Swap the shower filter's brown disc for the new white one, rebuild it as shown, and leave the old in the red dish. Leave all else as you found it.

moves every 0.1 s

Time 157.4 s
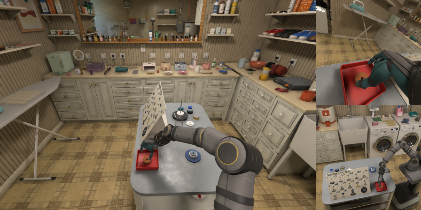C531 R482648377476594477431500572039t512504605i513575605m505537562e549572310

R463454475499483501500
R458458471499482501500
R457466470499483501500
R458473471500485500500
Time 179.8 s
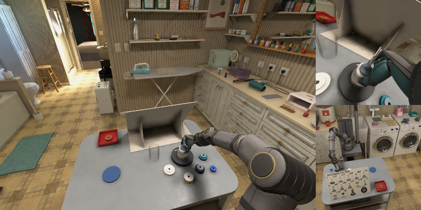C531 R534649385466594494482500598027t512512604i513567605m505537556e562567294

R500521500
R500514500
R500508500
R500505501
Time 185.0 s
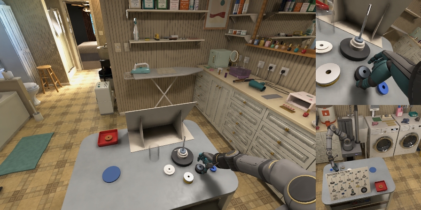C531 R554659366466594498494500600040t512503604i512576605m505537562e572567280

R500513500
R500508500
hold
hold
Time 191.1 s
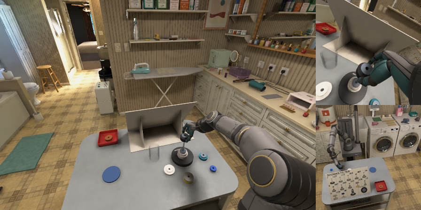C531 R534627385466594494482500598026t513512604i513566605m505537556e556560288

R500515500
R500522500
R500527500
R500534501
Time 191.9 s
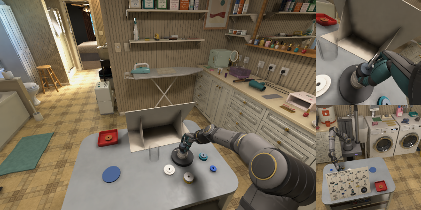C531 R534645385466594493482500598026t513512604i513566605m505537556e561566293

R500515500
R500508500
R500504500
hold
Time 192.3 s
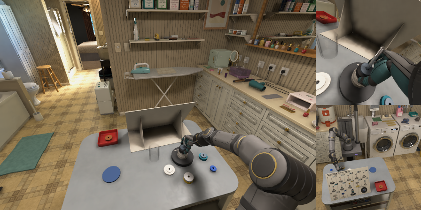C531 R534648385466594494482500598026t513512604i513566605m505537556e563567295

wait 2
Rt500504500i500496500
Rt500501500i500499500
Rt500499500i500501500
Rt500499500i500501500
Rt500498500i500502500
Rt500497500i500503500
Rt500494500i500506500m500500501
Rm500500503
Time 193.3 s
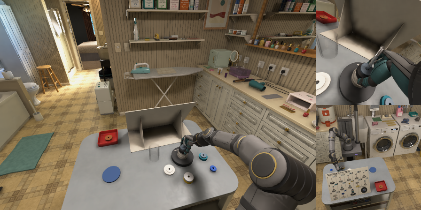C531 R534648385466594494482500598033t512508604i513570605m505537556e563567295

Rm500500505
hold
Ri500501500m500500503
hold
Rm500500501
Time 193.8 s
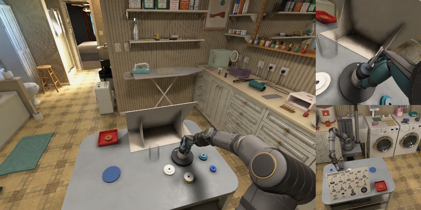C531 R534648385466594494482500598038t513504604i512574605m505536562e563567295

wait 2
R500493500
R500485500
R500473500
R500464500500501500500
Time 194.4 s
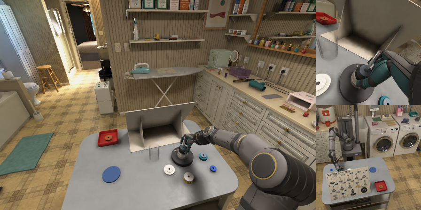C531 R534645385466594494482500598038t513504604i512574605m505536562e561566293

R500457501500502500500
R501456501t500499500i500502500
R503462500500502500500
R507470500500502500500i500501500
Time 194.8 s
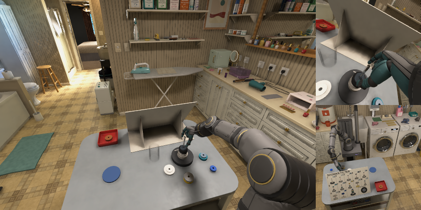C531 R534631385466594495484500599040t513504604i512575605m505536562e556561289

R515484500500503500500
R525495501500503500500
R536509501500504500500
R543520501500505500500
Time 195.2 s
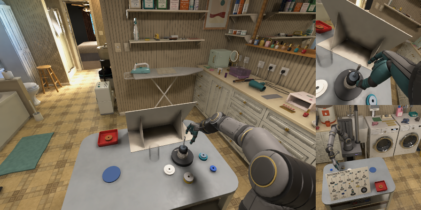C531 R539627385466594496487500599040t513503604i512575605m505536562e557560288

R549533501500506500500e528517504
R550541501500506500500
R546548501500506500500
R539550500500506500500
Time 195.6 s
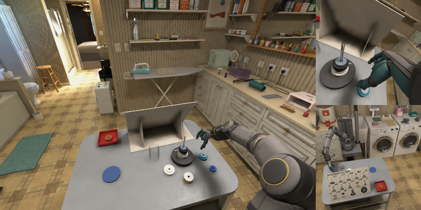C531 R556639386466594498493500600040t513503604i512575605m505536562e566566289

R528547500500505500500
R518540500
R509530500500502500500
R504521500
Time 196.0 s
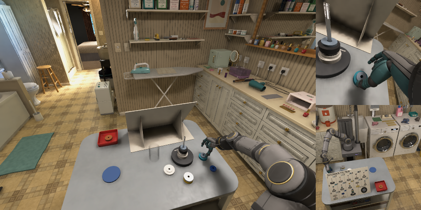C531 R563653386465594499498500600040t513503604i512575605m505536562e572573292

R502512500
hold
R500502501
hold
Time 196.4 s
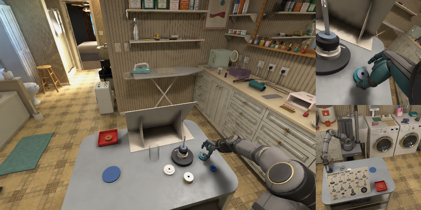C531 R564656386465594499498500600040t513503604i512575605m505536562e573575293

hold
hold
R500504500
R499509500
R499515500
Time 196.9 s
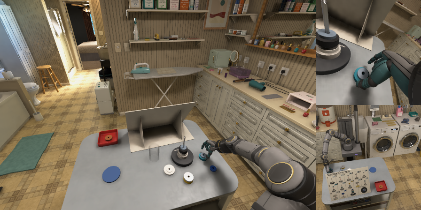C531 R564658386465594500498500600040t513503604i512575605m505536562e574575293

R499518500
R499517500
R500513500
hold
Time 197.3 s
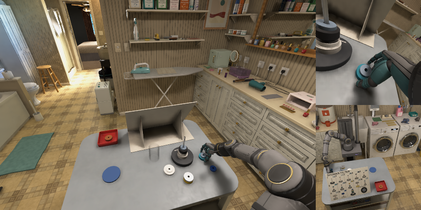C531 R564663386465594500498500600040t513503604i512575605m505536562e575578294

hold
hold
Rt500503500i500497500
Rt500509500i500491500
Rt500513500i500487500
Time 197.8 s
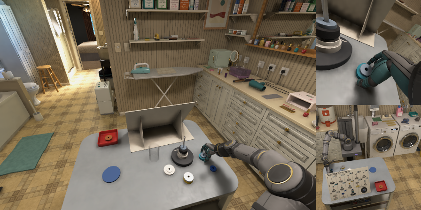C531 R564664386465594500498500600032t513508604i512570605m505536562e576578294

Rt500503500i500497500
Rt501505500i501496500m500500498
Rm500500497
Rt500505500i500495500
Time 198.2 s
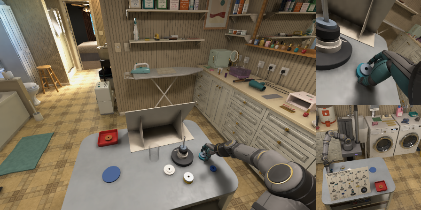C531 R564664386465594500498500600027t513512605i513567605m505537559e576578294

Rt500505500i500494500m500500497
Rt500506499
Rm500500497
hold
hold
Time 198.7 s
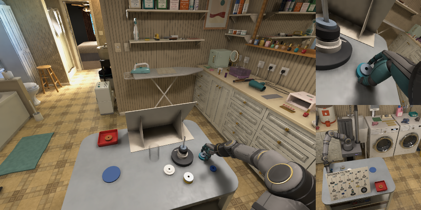C531 R564664386465594500498500600026t513512604i513566606m505537556e576578294

R500497500
R500492500
R499485500
R499479500500499499500
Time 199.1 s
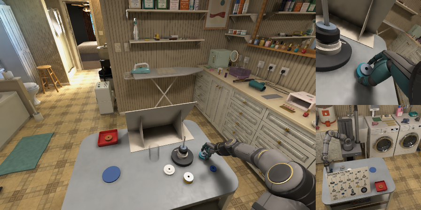C531 R564661386465594500498500600026t513512604i513566606m505537556e575577294

R498473501500498500500
R496468501500498500500
R493461501500497500500
R489456500500496500500
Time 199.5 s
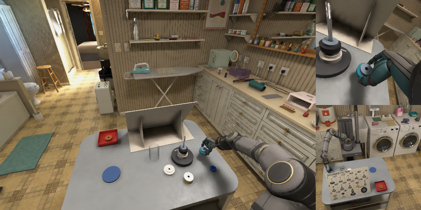C531 R562650386466594499496500600026t513512604i513566606m505537556e572573292

R485453500500495500500
R481452500500495500500
R476454501500495500500
R472455501499495500500
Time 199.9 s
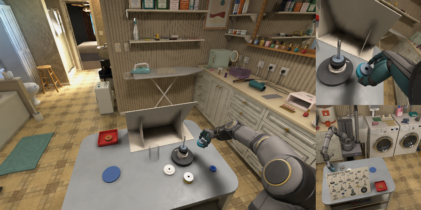C531 R556635386466594497491500600026t513512604i513566606m505537556e566566289

R468458501499495500500
R466461500499495500500
R465467500500495500500
R465473500500496501500
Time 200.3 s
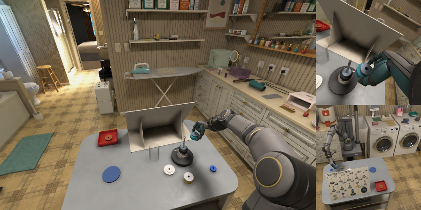C531 R546623386467594495485500599026t513512604i513566606m505537556e559561287

R468481500500497501500
R471487500500497501500
R475495500
R481501500500498500500
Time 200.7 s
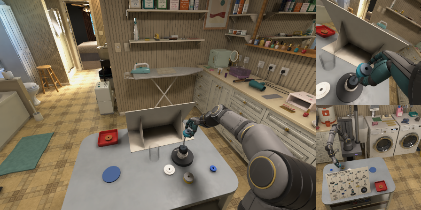C531 R536619385466594494482500598026t513512604i513566606m505537556e555559287

R488505500
R493506500
hold
R499503501
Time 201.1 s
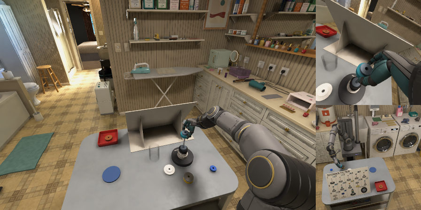C531 R534621385466594494481500598026t513512604i513566606m505537556e554559287

hold
R500501501
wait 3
R501501500
R501503499
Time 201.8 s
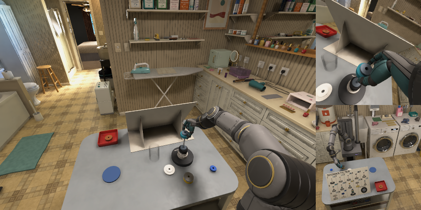C531 R534621385466594494481500598026t513512604i513566606m505537556e554559287

R501504499
R500505500
R500505500
R500504500
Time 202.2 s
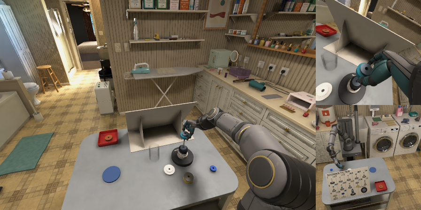C531 R534623385466594494481500598026t513512604i513566606m505537556e554559288

R500503500
hold
hold
hold
R500502500
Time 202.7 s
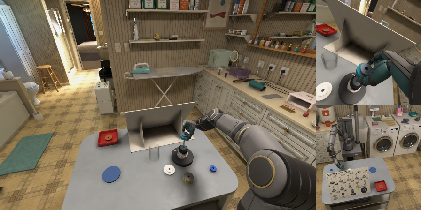C531 R534624385466594494481500598026t513512604i513566606m505537556e555560288

R500504500
R500507500
R501508501
R501509501
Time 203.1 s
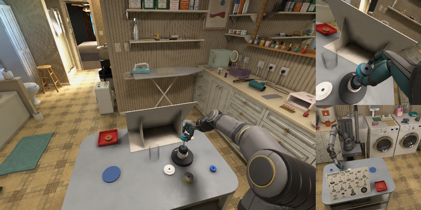C531 R534625385466594493481500598026t513512604i513566606m505537556e555560288

R500510501
R500513500
R500518500
R500524500
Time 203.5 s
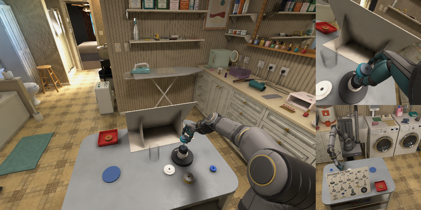C531 R534629385466594494481500598026t513512604i513566606m505537556e556561289

R500528500
R500528500
R500525500
R500519500
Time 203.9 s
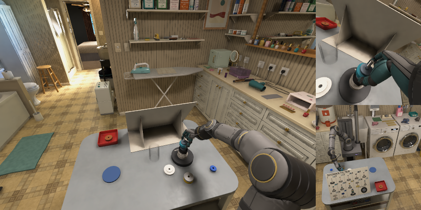C531 R534638385466594493481500598026t513512604i513566606m505537556e559563291

R500513501
R500508501
R500504500
R500502500
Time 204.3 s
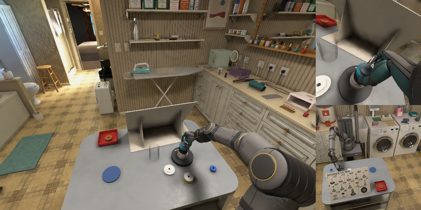C531 R534642385466594494481500598026t513512604i513566606m505537556e560565293

hold
hold
hold
Rt500503500i500497500
Rt500501500i500500501
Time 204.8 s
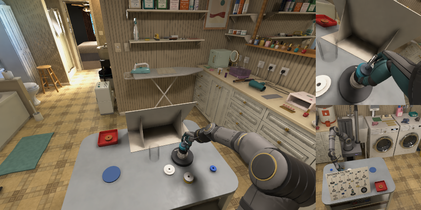C531 R534642385466594494481500598026t513512604i513567606m505537556e561565293

Rt500499500i500501500
Rt500498500i500501500
Rt500497500i500502499
Rt500497500i500503500
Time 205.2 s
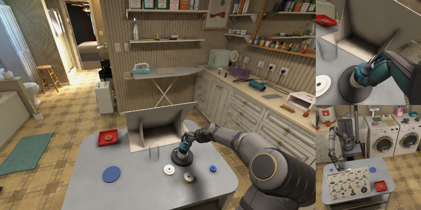C531 R534642385466594494481500598030t513510604i512569606m505537556e561565293

Rt500494500i500506500m500500502
Ri500505500m500500504
Rm500500505
Rm500500504
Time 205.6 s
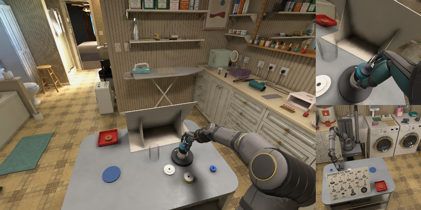C531 R534642385466594494481500598038t512505604i512574606m505536560e561565293

hold
hold
R500494500m500500501
R500486500
R500476500
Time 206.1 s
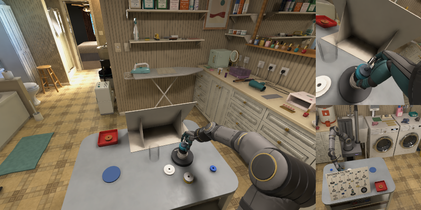C531 R534640385466594494481500598038t513504604i512574606m505536562e560564292

R500468500t500499500i500501499
R500466500e493491490
R502468500i500501500e494493490
R508476497
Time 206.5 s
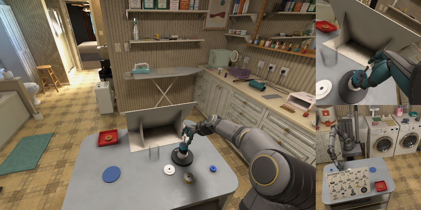C531 R534630385466594494481500598040t513504604i512576605m505536562e557561289

R516484492
R524493485500499500500
R530500478
R530509471
